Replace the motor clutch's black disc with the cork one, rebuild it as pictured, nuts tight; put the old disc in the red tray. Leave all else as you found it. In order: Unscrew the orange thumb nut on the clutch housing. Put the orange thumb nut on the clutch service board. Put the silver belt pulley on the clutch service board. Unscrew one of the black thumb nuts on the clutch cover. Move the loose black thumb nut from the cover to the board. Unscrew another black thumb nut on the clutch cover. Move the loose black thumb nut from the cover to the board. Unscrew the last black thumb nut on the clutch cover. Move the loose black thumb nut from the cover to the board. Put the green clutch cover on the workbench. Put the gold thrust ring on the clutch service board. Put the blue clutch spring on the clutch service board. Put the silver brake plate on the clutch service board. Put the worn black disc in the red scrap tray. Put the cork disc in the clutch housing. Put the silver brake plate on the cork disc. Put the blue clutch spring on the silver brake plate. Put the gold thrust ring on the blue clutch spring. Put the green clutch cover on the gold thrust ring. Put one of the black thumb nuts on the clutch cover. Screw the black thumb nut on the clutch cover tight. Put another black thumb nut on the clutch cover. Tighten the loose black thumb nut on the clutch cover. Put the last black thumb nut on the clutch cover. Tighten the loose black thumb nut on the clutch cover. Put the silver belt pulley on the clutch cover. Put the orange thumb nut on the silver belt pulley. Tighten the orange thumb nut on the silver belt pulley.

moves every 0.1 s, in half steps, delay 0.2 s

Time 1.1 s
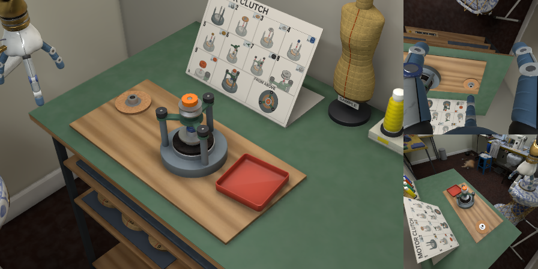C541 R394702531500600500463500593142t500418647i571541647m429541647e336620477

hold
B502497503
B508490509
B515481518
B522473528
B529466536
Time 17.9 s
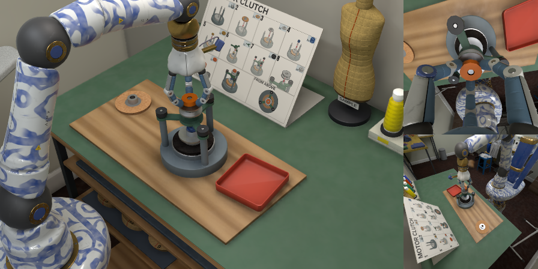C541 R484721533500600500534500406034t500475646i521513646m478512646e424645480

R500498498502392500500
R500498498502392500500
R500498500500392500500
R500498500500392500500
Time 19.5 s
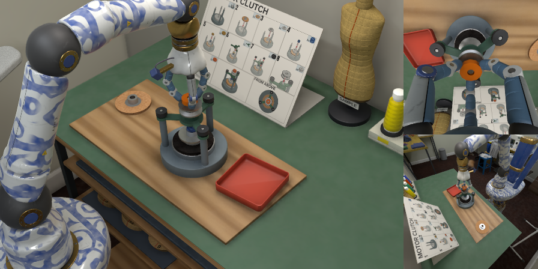C541 R484720533500600500458500591034t500475646i521513646m478512646e429646474

R498498500500392500500i487492494m511495495
R500498500500392500500e515502487
R500498500500392500500t500507497i490494496m509497497
R498498500500392500500t500502499i497498499m503499499
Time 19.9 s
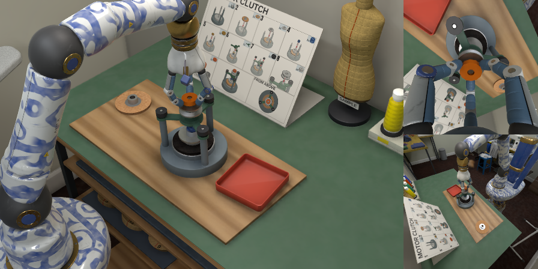C541 R484720533500600500405500530034t500475646i521513646m478512646e431646472

R498498500502400500500t500499500i501500500m499500500
R500498500502440500500t500499500
R500500500500490500500t500499500i501501500m498501500
R500500500500544500500t500498500i502501500m498502500
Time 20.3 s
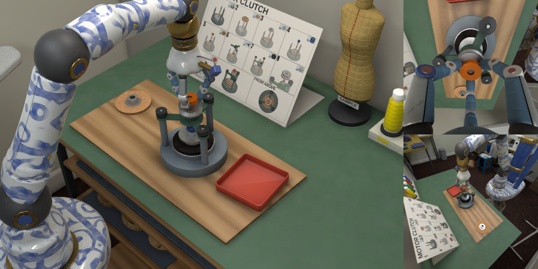C541 R484720533500600500411500455038t500473646i523514647m476512646e433646470

R500500500500588500500t500495500i505502500m496503500
R498498500500606502500
R500498500500608502500m498502500
R500500498498608500500
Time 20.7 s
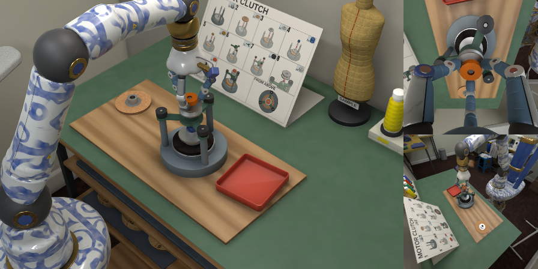C541 R484720533500600500400500498044t500470646i526515647m474514646e432646471

R500500500498608500500
R500500500500608500500
R500500500500608500500
R500500500500608500500
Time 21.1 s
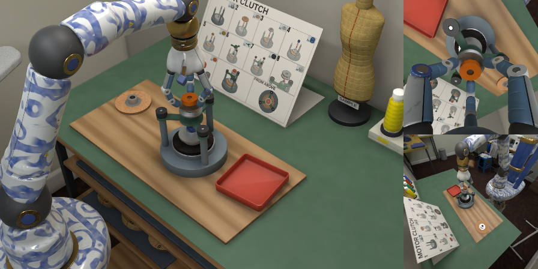C541 R484720533500600500438500579048t500468646i528516647m473516646e429646473

R500500500500608500500
R500498500500608500500
R500498500500608500500
R500500500500608500500
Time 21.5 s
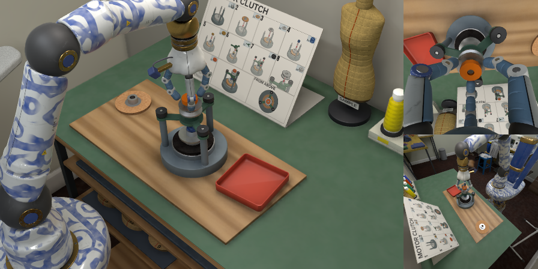C541 R484720533500600500507500600048t500468646i528516647m473516646e428645475

R500500500500606502500
R500500500500606502500
R502500498500608500500
R500500498500608500500
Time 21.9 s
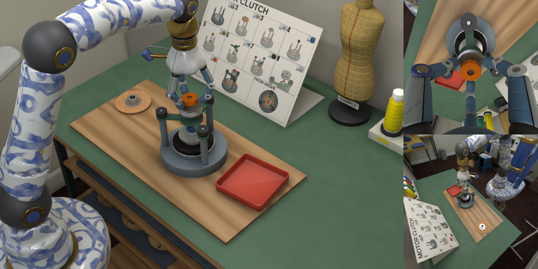C541 R484720533499600500578501563048t500468646i528516647m473516646e426645477

R500500500500608500500
R500500500500608500500
R500498500500608500500
R500498500500608500500
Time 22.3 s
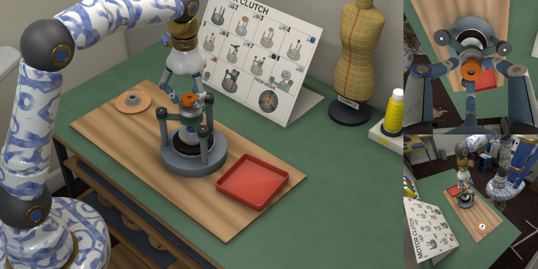C541 R484720533500600500599500485048t500468646i528516647m473516646e425645478

R500500500500608500500
R500500500500608500500
R500500500500608500500
R500500500498606500500
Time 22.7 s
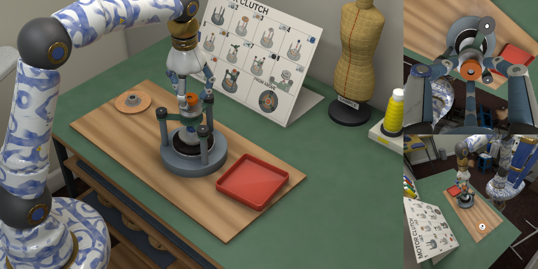C541 R484720533500600500547500411048t500468646i528516647m473516646e423645480

R500500498498606500500t500502500i497498500m502499500
R500500500500608500500t500505500i495497500m504498500
R500498500500602500500
R500498500500562500500t500505500i495497500m504498500
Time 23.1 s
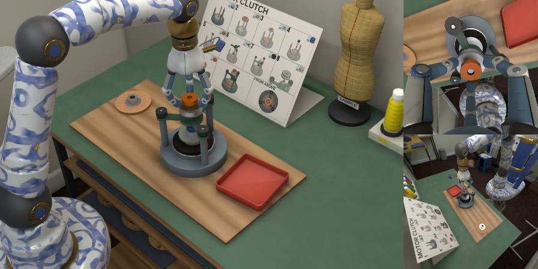C541 R484720533500600500477500403046t500469646i527516647m473515646e422645482

R500500500500520500500t500505500i495497500m504498500
Rt500505500i498498499m504498500
Rt500501500i497499499m501499500
R500500500500500500500t500504498i492496497m505496498
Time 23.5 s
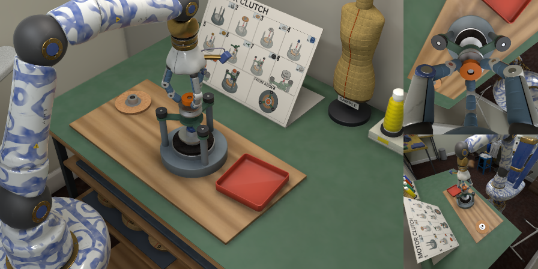C541 R484720533500600500442500419037t500474647i523513647m477513647e421645482

Rt500508496i487493494m510494495
R500500500500492500500t500510496i486492494m512493495
R500500500500454500500t500508497i489493495m510495496
R500498500500412500500m510495496
R500498500500396500500t500508497i488492495m511494496
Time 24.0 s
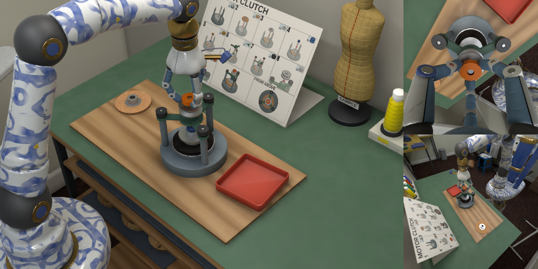C541 R484720533500600500464500407034t500475646i521513647m478513646e422645482

R500498500500392500500t500510496i487491494m512493494
R500498498500392500500t500511496i485491493m514493494
R500498498502392500500i485490492m515492493
R500498500502392500500i485491493
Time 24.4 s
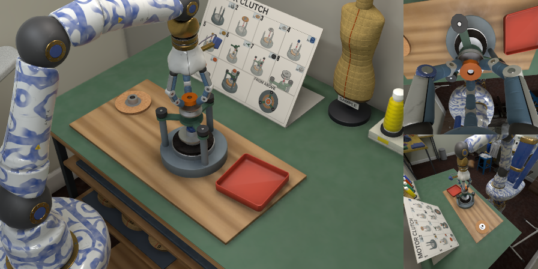C541 R484720533500600500544500410034t500475646i521512647m478512646e423645480

R500498500500392500500e511500487
R500498500500392500500
R500498498500392500500
R500498498500392500500
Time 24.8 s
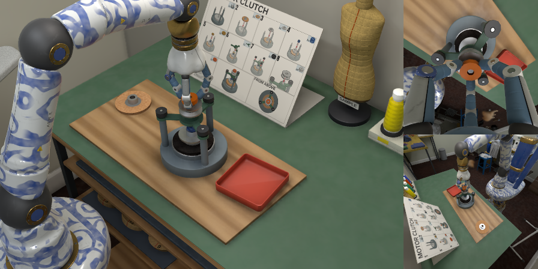C541 R484720533500600500592500462034t500475646i521512646m478512646e425645478

R500498500500392500500
R500498500500392500500
R500498498502392500500
R500498498500392500500
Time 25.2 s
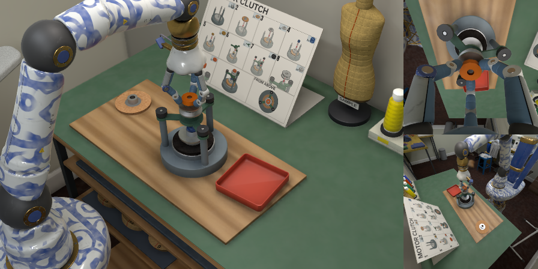C541 R484720533500600500586500551034t500475646i521512646m478512646e426645477

R500498500500392500500
R500498500500392500500
R500498500500392500500
R500498500500392500500
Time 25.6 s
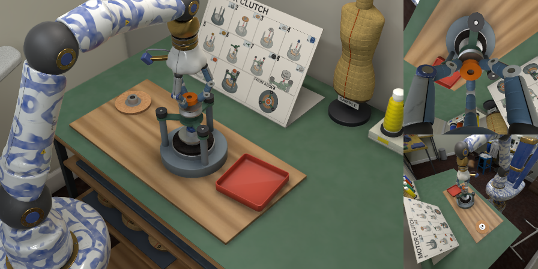C541 R484720533500600500530500595034t500475646i522512647m479513646e428645475

R500498500502392500500
R500498500502392500500
R500498500500392498500
R500498500500392498500
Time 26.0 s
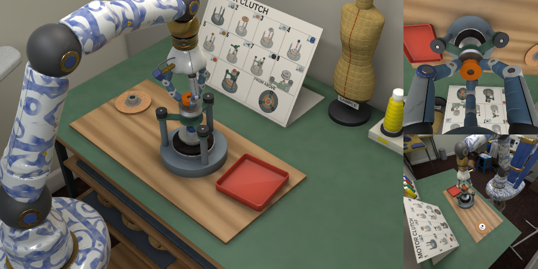C541 R484720533500600500441500581034t500475646i522512647m479513646e429646474

R500498500500392500500
R500498500500392500500
R500498500500392500500
R500498500500392500500
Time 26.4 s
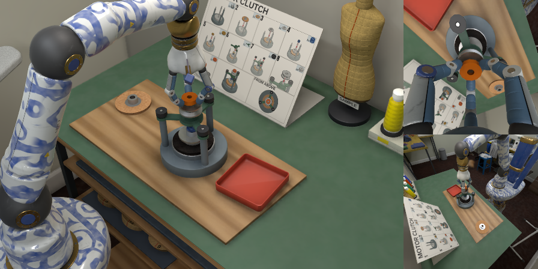C541 R484720533500600500401500511034t500475646i521512647m479512646e431646472

R500496500502398500500
R500494500502438500500
R500492500500480500500
hold
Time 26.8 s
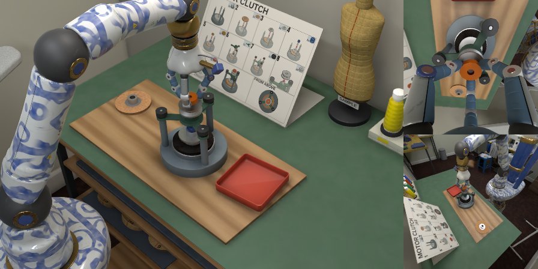C541 R484720533500600500411500455034t500475646i521512647m479513646e433646471

hold
R500496500t500509497i489492495m511494496
Rt500503499i496497499m504498499
R500498500t500499500i501500500m499500500
Rt500499500i501501500m499500500
R498498500500502500500t500498499i501501499m498501499
R498498500500510500500t500498499i502501499
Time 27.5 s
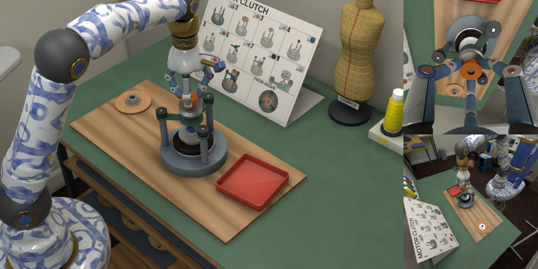C541 R484720533500600500411500454038t500474647i523513647m477514647e433646471

R500500498500548500500t500495500i505503500m496502500
R500500498500588500500i504502500
R500500500500604500500
R500500500500606500500
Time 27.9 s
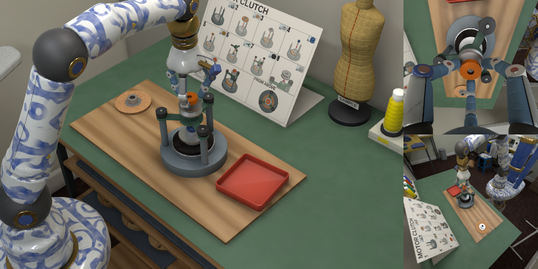C541 R484719533500600500401500489045t500469646i527515647m474515646e432646471

R500500500500608502500
R500500500500608502500
R500500500500608500500
R500500500498606500500
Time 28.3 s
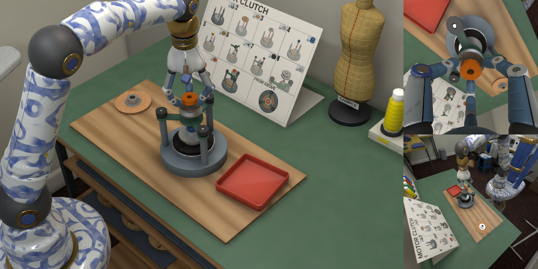C541 R484720533500600500432500573047t500468646i528516647m473515646e430646473

R500498500498606500500
R500500500500608500500
R500500500500608500500
R500500500500608500500
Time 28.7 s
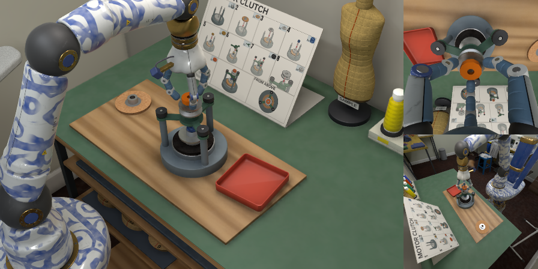C541 R484720533500600500507500600047t500468646i528516647m473515646e428645475

R500500500500608500500
R500500500500606500500
R500500500500608500500
R500500500500608500500
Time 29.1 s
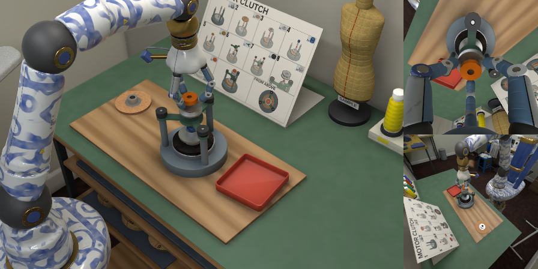C541 R484720533500600500571500570047t500468646i528516647m473515646e426645477

R500498498502608500500
R500500500502606500500
R500500500500606500500
R500500500500608502500
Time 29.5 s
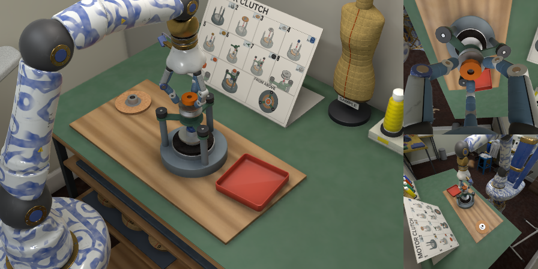C541 R484720533500600500600500495047t500468646i528516647m473515646e425645478

R500500500500608500500
R500500500500608500500e498500502
R500500500500608500500
R500500498500606500500
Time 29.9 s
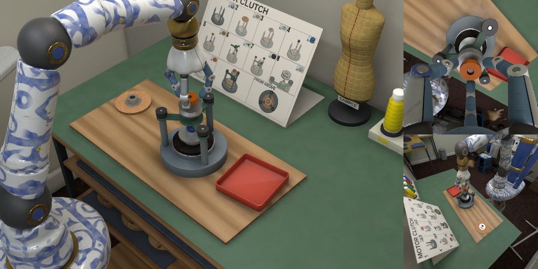C541 R484720533500600500564500423047t500468646i528516647m473515646e424645479

R500500500500606500500
R500498500500608500500t500502500i497499500m502499500
R500500500500608500500t500505500i495498500m504498500
R500500500500600500500
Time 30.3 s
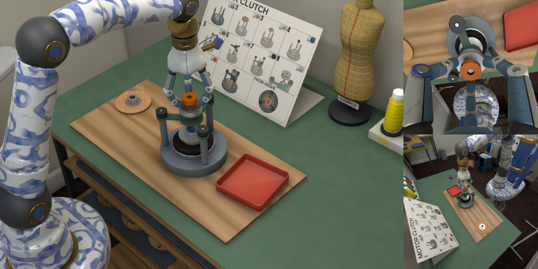C541 R484720533500600500486500401047t500469646i527516647m473515646e422645481

R500500500500562500500t500505500i495497500m504498500
Rt500505500i496497500m504498500
Rt500505500i495497500m504497500
Rt500502499i496498498m503498499
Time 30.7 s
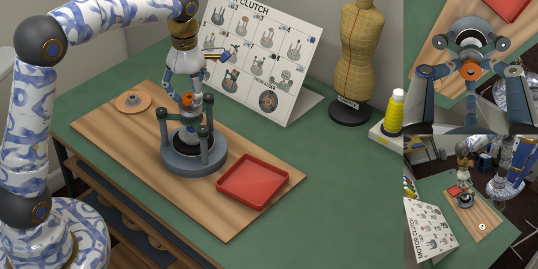C541 R484720533500600500442500419037t500474647i523513647m477514647e421645481

Rt500505497i492495496m507495496
Rt500509496i487493494m512493494
R500500500500492500500t500511496i486492494m514492494
R500498500500454500500t500511496i486492493m514492494
R500498500500414500500i486491493
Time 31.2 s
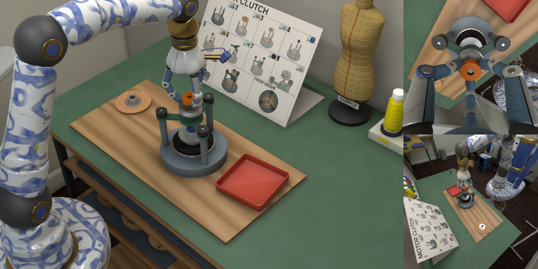C541 R484720533500600500444500417034t500475646i521513646m478512646e422645481

R500498500500396500500
R500498500500392500500
R500498500500390500500
R500498500500392500500
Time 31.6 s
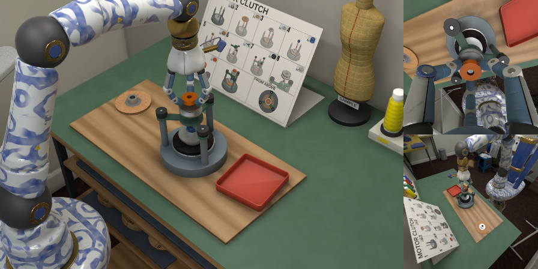C541 R484720533500600500514500401033t500475646i521513646m478512646e423645480

R500498500500392500500
R500498500500392500500
R500498500500392500500
R500498500500392500500
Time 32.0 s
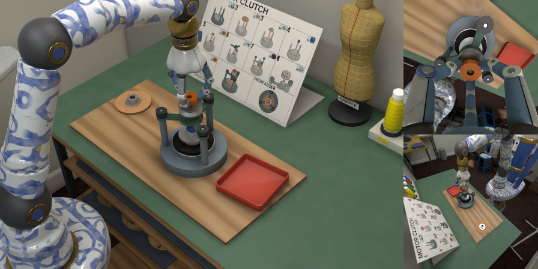C541 R484720533500600500583500444033t500475646i521512646m478512646e424645479

R500498498500392500500
R500498498500390500500
R500496500500392500500
R500496500500400500500
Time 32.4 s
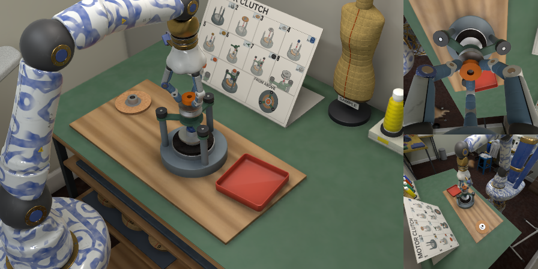C541 R484720533500600500597500524033t500475646i521512646m478512646e426645478

R500494498502438500500
R500494500500478500500
hold
R500500500
